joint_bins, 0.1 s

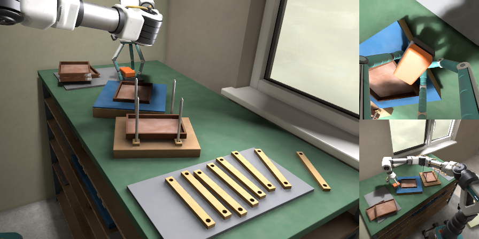R joints 67 59 -55 66 -109 107 -115, 535 -488 859, -22 -4 -98, 44 -90 -7, 36, tips 0 -42 199, 6 15 194, -5 14 194. Torso joints 324. Base. Camera -722 -491 1290, 88 -16 -44, -14 -99 8

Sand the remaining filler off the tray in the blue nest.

131 121 127 125 126 130 132 31 128 128 128 128 128 128 128 128 128 128 128 128 128
